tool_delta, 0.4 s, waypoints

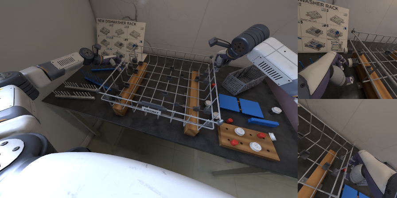R 358 345 474, 0 100 0, 33 0 94, 5, tips 12 33 123, 15 63 126, 6 43 74, -10 40 66, -22 39 60. L -176 422 604, 72 67 -17, -22 0 -97, 26, tips 15 -20 124, 13 -79 125, 6 -44 74, -10 -40 67, -21 -39 60. Base. Camera 513, 0 79 62, 100 0 0

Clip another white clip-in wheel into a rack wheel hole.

R502498501500500496495t504506499i502489496m500500498r500501499l501500499 L502497504495502504483t500499500i505513500m500500500r500500500l500500500 B500500500
